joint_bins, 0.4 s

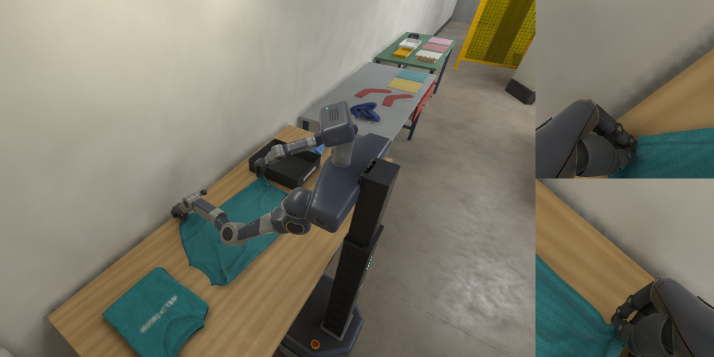R joints 50 79 -104 91 45 -54 58, 570 -224 871, 1 -3 -100, 100 0 1, 0, tips 20 52 120, 26 59 127, 5 39 118, -10 43 56, -22 41 51. L joints 18 60 -47 34 34 -46 9, 735 241 816, 3 1 -100, -100 0 -3, 0, tips 15 -42 125, 26 -50 126, 6 -51 126, -10 -40 63, -21 -39 57. Torso joints 575. Base. Camera -246 869 1987, 44 -63 -64, -82 -57 0

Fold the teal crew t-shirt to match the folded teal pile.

127 126 127 126 127 129 128 0 128 128 128 128 128 128 128 128 128 128 128 128 128 128 128 130 128 128 133 127 124 130 0 128 128 128 128 128 128 128 128 128 128 127 124 128 127 125 128 128 128 128
